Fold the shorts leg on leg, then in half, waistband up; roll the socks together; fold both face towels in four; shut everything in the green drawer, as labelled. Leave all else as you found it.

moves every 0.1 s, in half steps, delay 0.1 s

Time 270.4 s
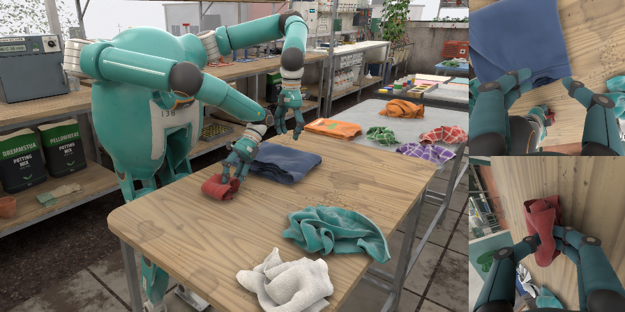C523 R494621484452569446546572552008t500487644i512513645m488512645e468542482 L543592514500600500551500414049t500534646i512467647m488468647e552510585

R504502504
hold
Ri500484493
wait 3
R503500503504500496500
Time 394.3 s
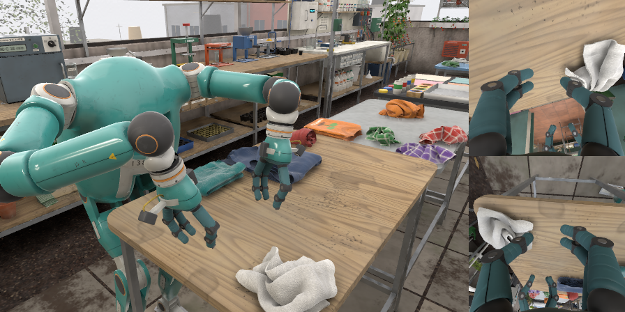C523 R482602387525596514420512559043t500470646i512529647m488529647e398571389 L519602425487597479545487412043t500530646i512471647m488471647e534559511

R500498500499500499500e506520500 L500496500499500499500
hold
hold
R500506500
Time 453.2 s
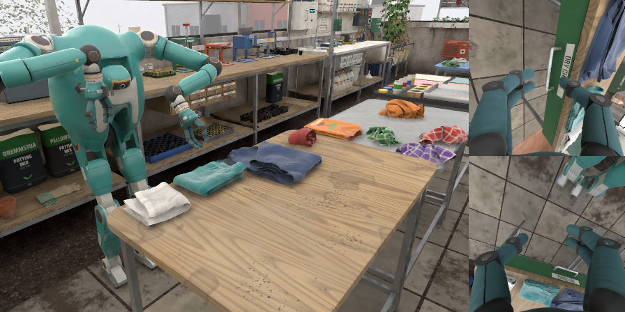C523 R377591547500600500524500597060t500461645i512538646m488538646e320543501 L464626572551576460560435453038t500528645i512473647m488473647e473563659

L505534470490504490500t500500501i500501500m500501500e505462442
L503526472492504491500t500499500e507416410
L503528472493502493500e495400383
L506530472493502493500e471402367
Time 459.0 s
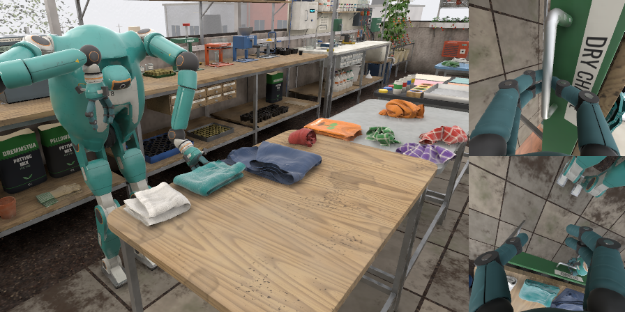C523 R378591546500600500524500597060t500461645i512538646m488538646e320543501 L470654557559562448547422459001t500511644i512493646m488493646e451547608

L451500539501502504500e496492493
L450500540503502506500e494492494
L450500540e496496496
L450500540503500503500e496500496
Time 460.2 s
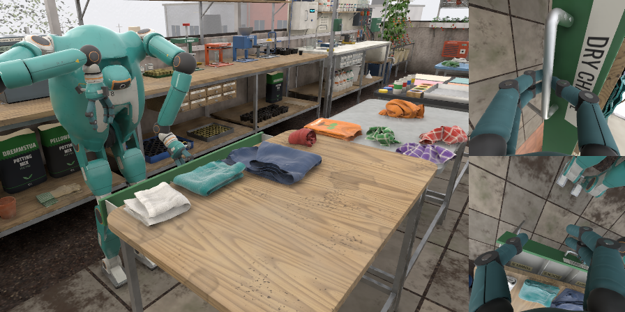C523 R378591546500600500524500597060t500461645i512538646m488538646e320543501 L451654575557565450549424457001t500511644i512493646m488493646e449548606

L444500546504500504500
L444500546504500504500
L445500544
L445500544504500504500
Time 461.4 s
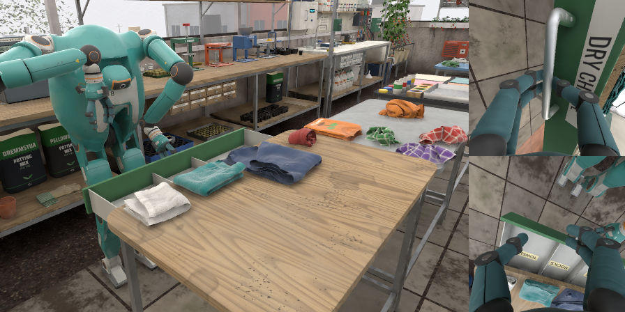C523 R378591546500600500524500597060t500461645i512538646m488538646e320543501 L430654593556567451551426455000t500511644i512494646m488494646e445559606

L454500539
L454500539503502506500
L455500537
L457500536504500504500
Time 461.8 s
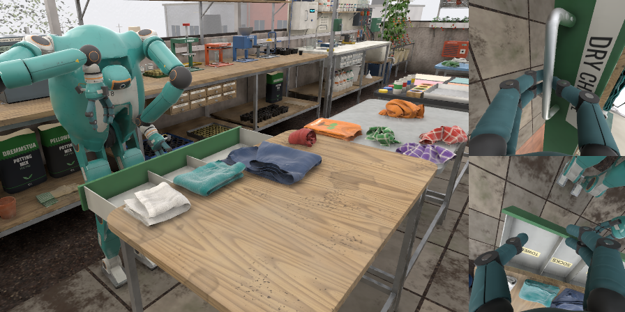C523 R378591546500600500524500597060t500461645i512538646m488538646e320543501 L424654598554569452551427455000t500511644i512495646m488494646e443563607

L458500535
L460500533
L461500532
L463500530
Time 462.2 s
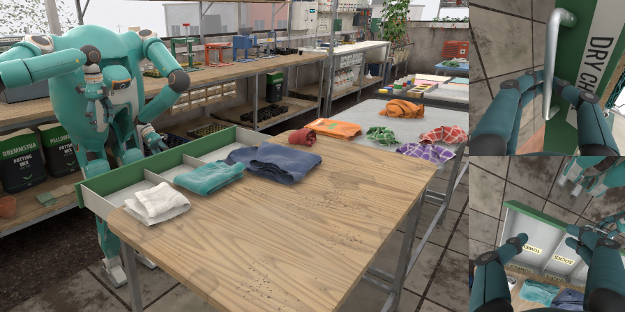C523 R378591546500600500524500597060t500461645i512538646m488538646e320543501 L420654602555569452552428455000t500511644i512495646m488495646e441567608

L466500528504502504500
hold
hold
hold
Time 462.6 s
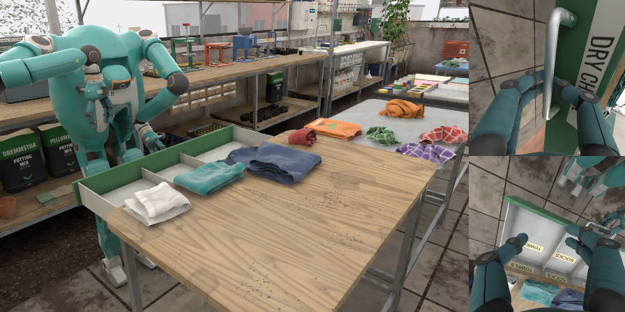C523 R378591546500600500524500597060t500461645i512538646m488538646e320543501 L417654604554570453552428454000t500511644i512496645m488495645e440569608

L484498512t500485493i500509495m500509495
L487498510t500496499i500502499m500502499
L490500507t500501500i500499500m500499500
L493500504
L499498501t500500499i500498500m500498500
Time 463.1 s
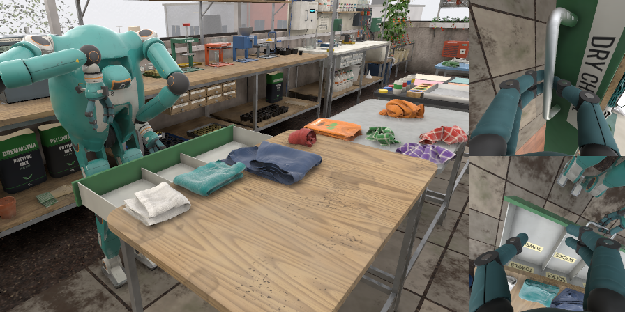C523 R377591547500600500524500597060t500461645i512538646m488538646e320543501 L417654605553570453553429453003t500515646i512494646m488494646e441568608

L501498499t500498499i500500499m500500499
L501500499t500503499i500493500m500493500
L501500499t500504500i500492500m500492500
L500498500501500501500t500509500i500488500m500488500
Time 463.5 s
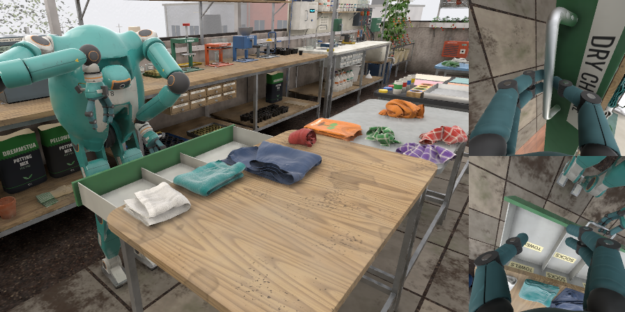C523 R377591547500600499524500597060t500461645i512538646m488538646e320543501 L417654604553571453553429453008t500516645i512490646m488490646e441568608

L497496503504500504500t500505501i500493501m500493501
L493492507506500506500t500505501i500492501m500492501e514492506
L493486510504500507500t500503501i500494501m500494501
L494482508506500509500t500503500i500494500m500494500
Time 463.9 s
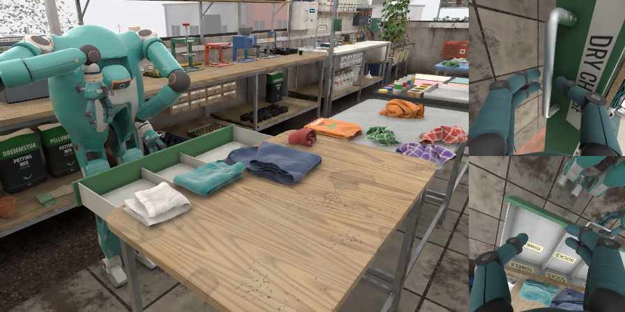C523 R377591547500600500524500597060t500461645i512538646m488538646e320543501 L416653605551574455555432451025t500523646i512480647m488480646e444566609

L496478504510502510500t500503500e528474509
L499470501512502513500e544466519
L501462501514504514500t500502500i500498500m500498500e552458528
L507456499517508517500i500498500e559442535
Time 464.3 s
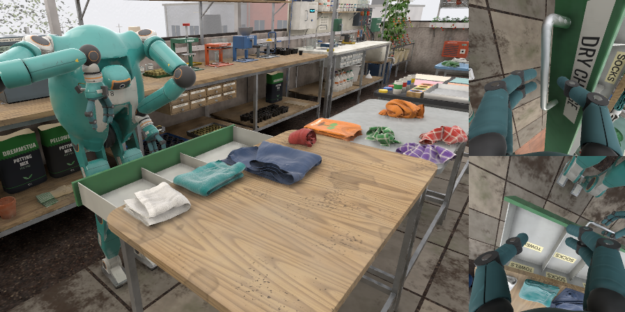C523 R377591547500600500524500597060t500461645i512538646m488538646e320543501 L415647606543581460560441445033t500526646i512476646m488476646e452558612

L511452497519508520500t500502500i500497500m500497500e566424545
L523448498524510522500e572408564
L533444496526512525500t500503500i500497500m500497500e567386569
L541440497525512523500e548370562
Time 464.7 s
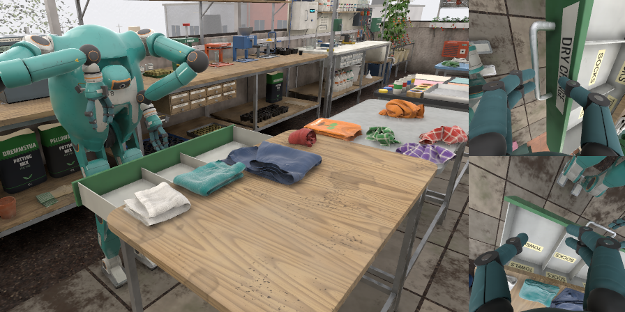C523 R377591546500600500524500597060t500461645i512538646m488538646e320543501 L419636606528592472563461433038t500528646i512473647m488473647e467538625

L545436495521514519500t500503500i500498500m500498500e527364557
L551438495517514514500e512370558
L558440497514514512500t500502500i500498500m500498500e509392569
L565442498513514510500e511420584
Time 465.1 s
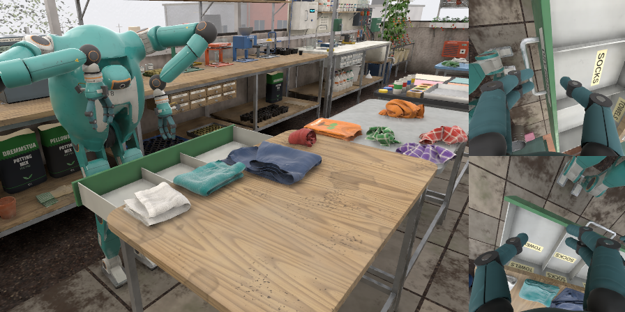C523 R377591546500600500524500597060t500461645i512538646m488538646e320543501 L429622606514598484559479422043t500531646i512471647m488471647e471511639

L569444497511512509500t500502500i500498500m500498500e508442589
L572444497511512506500e507462588
L569448497510512504500i500498500m500498500e501472574
L565458501510510507500i500499500e502488562
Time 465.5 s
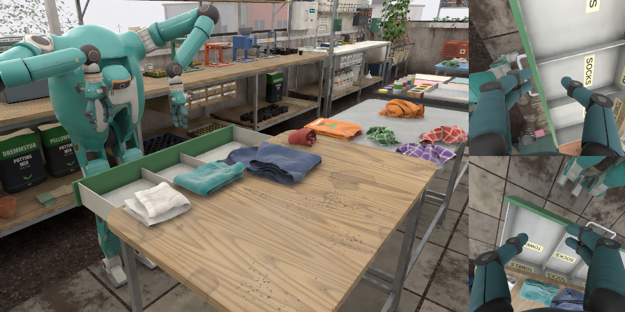C523 R377591547500600500524500597060t500461645i512538646m488538646e320543501 L444610605507599491553489416046t500532646i512469647m488469647e473501657

L562456498508510506500t500501500i500499500e500492555
L557464501508508503500e499494537
L552468500506508503500i500499500m500499500e497492525
L548470498506506503500
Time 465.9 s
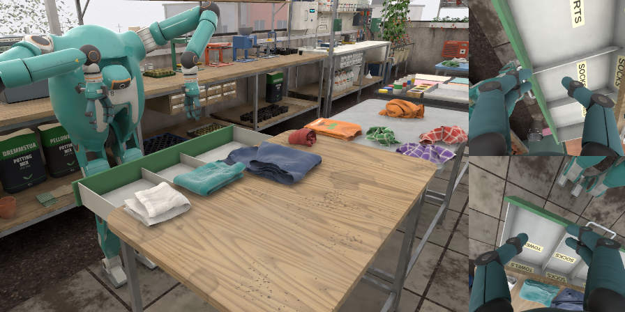C523 R377591547500600500524500597060t500461645i512538646m488538646e320543501 L457601604503600496548495412048t500533646i512468647m488468647e472499667

L545472498506506503500t500501500i500499500
L541476499506506503500
L535480499504504501500
L521488499
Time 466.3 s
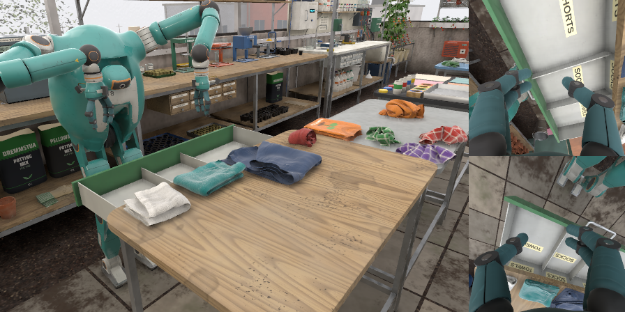C523 R377591547500600500524500597060t500461645i512538646m488538646e320543501 L467595604500600499544499410049t500534646i512468647m488468647e472498669

hold
hold
hold
R506500494497496500500t500499500 L500500500
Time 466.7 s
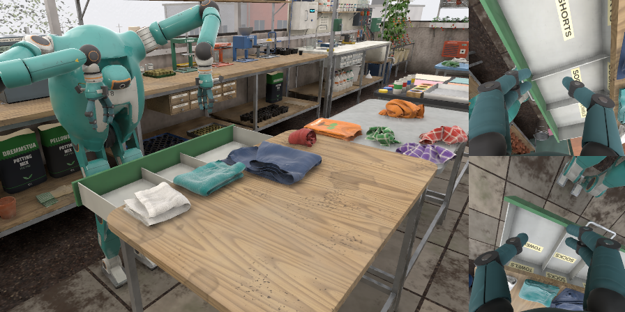C523 R377591547500600500524500597060t500461645i512538646m488538646e320543501 L468594604500600500543500410049t500534646i512467647m488468647e472498669

R509500489497494500500m500501500
R512500486497492500500
R512500483494490500500t500499500i500502500m500502500
R514502480494488500500
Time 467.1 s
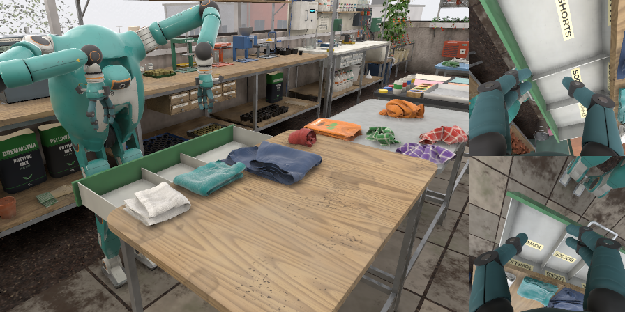C523 R380591543500600496518504598061t500460645i512538646m488539646e321542501 L469594604500600500543500410049t500534646i512467647m488468647e472498669

R517502478494486500500t500498500m500502500
R522504474492484500500
R525504471490482498500t500497500i500502500m500502500
R528506465489480500500
